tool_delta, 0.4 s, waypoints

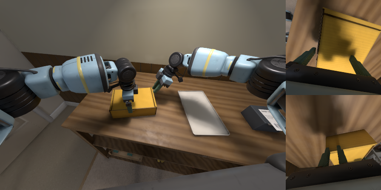R 74 399 439, -48 88 -4, 11 1 -99, 24. L -69 399 340, -1 100 10, -10 -10 99, 110. Base. Head -7 46. Camera 482, 0 72 70, 100 0 0

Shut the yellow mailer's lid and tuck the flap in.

R506500509500502500501 L501499514502500500501 B500500500
